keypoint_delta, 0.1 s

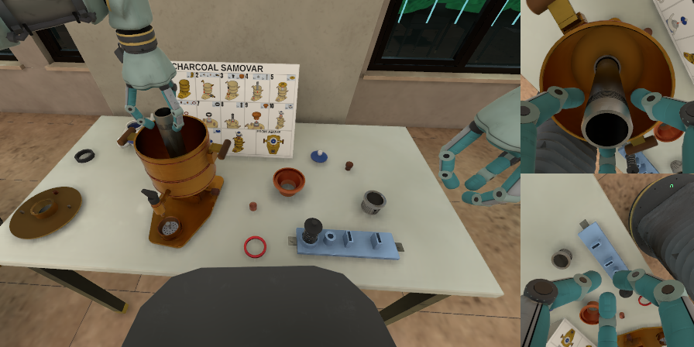R 302 264 215, 0 100 0, -92 0 -39, 15, tips 0 -16 146, 13 7 146, -13 8 146. L -210 302 439, 0 100 0, 16 0 99, 53, tips 0 35 146, 30 -17 147, -30 -17 147. Base. Camera 572, 0 74 67, 100 0 0

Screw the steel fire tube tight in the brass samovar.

R500500500496500498504500502t500500500i500500500m500500500 L500500499456500501542501503i499500500m500500500 B500500500
